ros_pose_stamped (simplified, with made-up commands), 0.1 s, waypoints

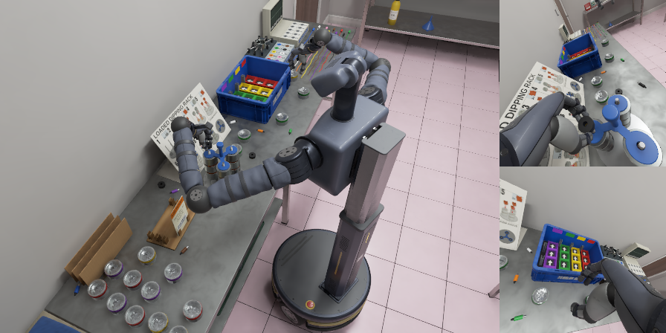R 520 -330 312, 1 9 -100, 100 -10 0, 42, tips 15 18 125, 24 75 126, 6 75 125, -10 40 66, -22 39 60. L 520 249 218, -17 -11 -98, -60 80 2, 25, tips 15 -26 124, 24 -68 125, 6 -65 125, -10 -43 56, -22 -42 51. Base. Camera -439 881 1305, 50 -45 -74, -70 -71 -4
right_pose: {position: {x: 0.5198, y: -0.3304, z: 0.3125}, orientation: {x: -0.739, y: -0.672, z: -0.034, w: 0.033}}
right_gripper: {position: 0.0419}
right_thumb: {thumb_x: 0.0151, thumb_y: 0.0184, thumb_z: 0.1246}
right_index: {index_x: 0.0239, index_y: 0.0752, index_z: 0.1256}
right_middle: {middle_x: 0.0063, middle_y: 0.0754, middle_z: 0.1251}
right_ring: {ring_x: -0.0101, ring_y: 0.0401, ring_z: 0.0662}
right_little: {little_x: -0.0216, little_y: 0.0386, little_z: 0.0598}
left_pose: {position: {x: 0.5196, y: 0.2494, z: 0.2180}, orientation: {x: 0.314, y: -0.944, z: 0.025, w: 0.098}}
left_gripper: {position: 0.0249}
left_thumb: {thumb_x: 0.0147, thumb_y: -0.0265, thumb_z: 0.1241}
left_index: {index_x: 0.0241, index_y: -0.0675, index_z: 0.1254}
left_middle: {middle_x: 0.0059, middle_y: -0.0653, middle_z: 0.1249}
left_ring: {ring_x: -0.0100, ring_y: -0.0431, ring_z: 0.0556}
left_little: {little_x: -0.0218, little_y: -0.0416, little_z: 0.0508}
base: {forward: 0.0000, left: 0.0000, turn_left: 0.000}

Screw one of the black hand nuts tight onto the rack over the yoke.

right_pose: {position: {x: 0.5197, y: -0.3302, z: 0.3126}, orientation: {x: -0.738, y: -0.673, z: -0.033, w: 0.032}}
right_gripper: {position: 0.0421}
right_thumb: {thumb_x: 0.0149, thumb_y: 0.0177, thumb_z: 0.1245}
right_index: {index_x: 0.0239, index_y: 0.0759, index_z: 0.1256}
right_middle: {middle_x: 0.0063, middle_y: 0.0755, middle_z: 0.1250}
right_ring: {ring_x: -0.0101, ring_y: 0.0411, ring_z: 0.0655}
right_little: {little_x: -0.0214, little_y: 0.0386, little_z: 0.0599}
left_pose: {position: {x: 0.5189, y: 0.2504, z: 0.2109}, orientation: {x: 0.314, y: -0.944, z: 0.023, w: 0.097}}
left_gripper: {position: 0.0103}
left_thumb: {thumb_x: 0.0183, thumb_y: -0.0565, thumb_z: 0.1132}
left_index: {index_x: 0.0217, index_y: -0.0501, index_z: 0.1199}
left_middle: {middle_x: 0.0057, middle_y: -0.0537, middle_z: 0.1201}
left_ring: {ring_x: -0.0104, ring_y: -0.0427, ring_z: 0.0557}
left_little: {little_x: -0.0208, little_y: -0.0398, little_z: 0.0522}
base: {forward: 0.0000, left: 0.0000, turn_left: -0.001}
